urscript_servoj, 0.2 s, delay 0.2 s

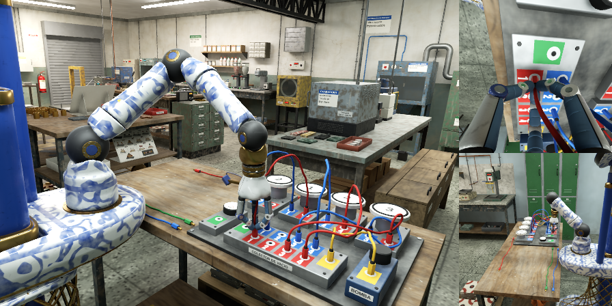R joints 17 46 -58 106 53 54 -75, 310 -396 939, 8 -4 -100, 91 -41 9, 3, tips 0 -11 144, 9 4 143, -7 3 143. Torso joints 572. Base. Camera -363 -860 1363, 74 62 -26, 65 -76 3
servoj([0.3019, 0.8090, -1.0049, 1.8491, 0.9293, 0.9479, -1.3107])
rq_move(249)
set_thumb([0.000, -0.011, 0.144])
set_index([0.009, 0.004, 0.143])
set_middle([-0.007, 0.003, 0.143])
set_torso([0.572])
set_base([0.000, 0.000, 0.0000])

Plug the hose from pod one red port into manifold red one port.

servoj([0.3151, 0.8286, -0.9845, 1.8521, 0.9444, 0.9332, -1.3219])
rq_move(255)
set_thumb([0.000, 0.000, 0.138])
set_index([-0.008, -0.004, 0.133])
set_middle([0.010, -0.006, 0.133])
set_torso([0.571])
set_base([0.000, 0.000, -0.0003])
